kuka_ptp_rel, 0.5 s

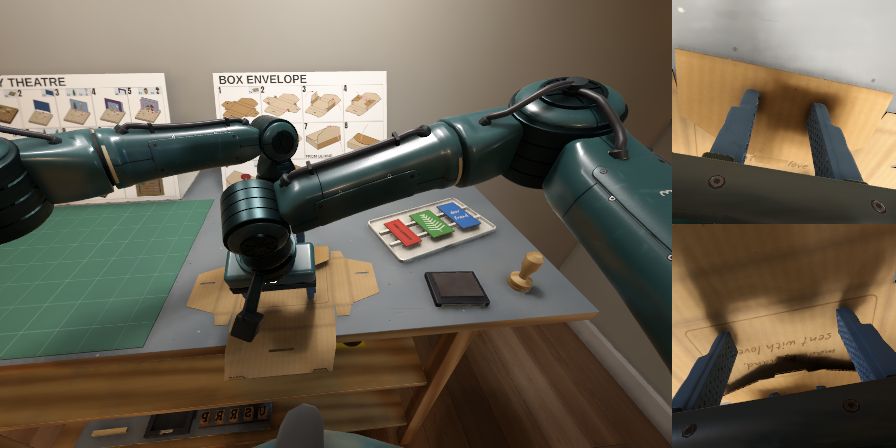R joints 104 6 -102 107 84 -79 101, 394 49 16, 30 0 -96, -1 100 0, 80. L joints 99 15 -101 75 107 -88 -123, 493 44 20, -13 0 -99, -3 -100 0, 40. Torso joints 252. Base. Head -6 38. Camera 114 -9 373, 78 -8 -62, -10 -99 0

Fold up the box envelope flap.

R: GRIP(79.7)
L: PTP_REL {A1 0.17, A2 -0.50, A3 0.66, A4 -1.40, A5 0.56, A6 -1.35, A7 -0.63}
